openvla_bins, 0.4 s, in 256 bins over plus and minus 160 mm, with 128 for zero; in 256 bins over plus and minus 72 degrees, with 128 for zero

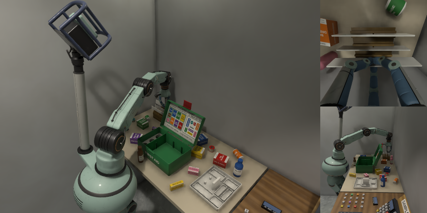R 37 -11 1669, 1 86 51, -21 -50 84, 0, tips 0 -8 145, 6 2 146, -8 5 147. Base. Camera 962, -1 -86 -51

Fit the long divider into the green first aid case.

84 108 64 128 128 128 0 128 128 128 128 128 128 128 128 128 128 128 128
